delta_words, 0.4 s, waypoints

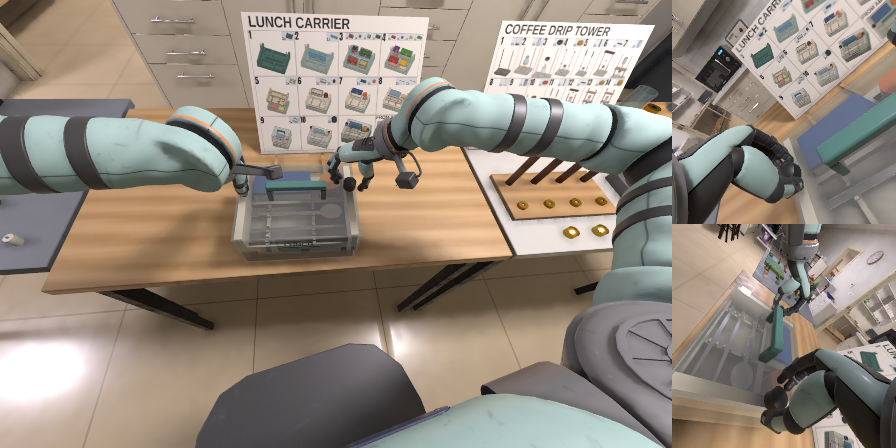R 50 382 319, -1 100 0, -92 0 40, 36, tips 12 15 104, 18 64 105, 3 63 105. L -155 385 303, 0 100 -1, 28 -1 -96, 18, tips 14 -25 104, 18 -55 105, 3 -56 105. Base. Camera 508, 5 86 50, 100 -6 0

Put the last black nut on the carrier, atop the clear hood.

R left 1 tipaway 0 close 1t500500500i500500500m500500500 L left 2 down 1 near 2 cw 49 tipright 1 close 15t500485495i499510496m501506498 B500500500
